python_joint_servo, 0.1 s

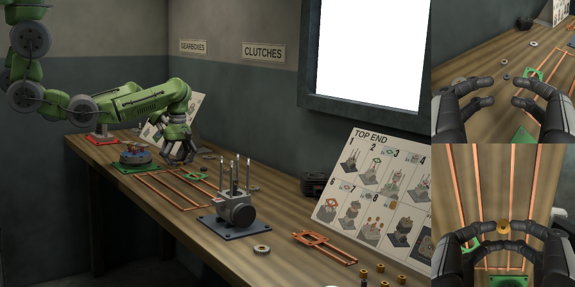R joints 6 -10 70 47 130 135 -66, 518 -240 90, 1 0 -100, -99 -16 0, 17, tips 18 -16 130, 18 17 130, -18 6 130, -18 -5 130. L joints -6 -19 58 67 51 -72 72, 616 30 141, 62 -52 -59, -64 -77 0, 28, tips 19 22 131, 18 -22 130, -18 -22 131, -18 21 130. Torso joints 722. Base. Camera 18 -1756 548, 38 90 -23, 92 -38 1
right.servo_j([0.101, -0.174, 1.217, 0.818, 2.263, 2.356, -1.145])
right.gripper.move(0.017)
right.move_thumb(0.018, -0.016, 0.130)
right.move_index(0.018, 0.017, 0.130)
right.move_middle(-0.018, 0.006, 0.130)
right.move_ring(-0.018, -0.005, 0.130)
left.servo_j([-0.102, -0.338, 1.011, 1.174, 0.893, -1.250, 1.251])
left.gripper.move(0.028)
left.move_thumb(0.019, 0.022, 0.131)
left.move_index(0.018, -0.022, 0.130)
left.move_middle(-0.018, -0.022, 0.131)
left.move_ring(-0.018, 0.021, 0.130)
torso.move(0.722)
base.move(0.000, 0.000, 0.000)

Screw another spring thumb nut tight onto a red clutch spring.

right.servo_j([0.103, -0.177, 1.219, 0.820, 2.263, 2.357, -1.147])
right.gripper.move(0.002)
right.move_thumb(0.019, -0.012, 0.128)
right.move_index(0.015, 0.011, 0.127)
right.move_middle(-0.018, 0.001, 0.127)
right.move_ring(-0.018, 0.000, 0.127)
left.servo_j([-0.104, -0.341, 1.013, 1.177, 0.891, -1.250, 1.253])
left.move_middle(-0.018, -0.021, 0.130)
base.move(0.018, 0.048, -0.061)
